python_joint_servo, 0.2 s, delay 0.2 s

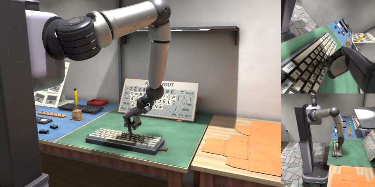R joints 117 30 -1 110 -134 29 19, 357 -170 42, -1 0 -100, 0 100 0, 0, tips 18 37 68, 15 40 104, 5 37 63, -8 34 55. Torso joints 805. Base. Camera -497 -587 421, 89 39 -22, 40 -92 -1
arm.servo_j([2.037, 0.517, -0.018, 1.916, -2.331, 0.515, 0.328])
arm.gripper.move(0.000)
arm.move_thumb(0.018, 0.037, 0.068)
arm.move_index(0.015, 0.040, 0.104)
arm.move_middle(0.005, 0.037, 0.063)
arm.move_ring(-0.008, 0.034, 0.055)
torso.move(0.805)
base.move(0.000, 0.000, 0.000)

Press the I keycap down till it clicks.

arm.servo_j([1.996, 0.545, -0.021, 1.869, -2.361, 0.532, 0.323])
arm.move_index(0.015, 0.041, 0.105)
torso.move(0.806)
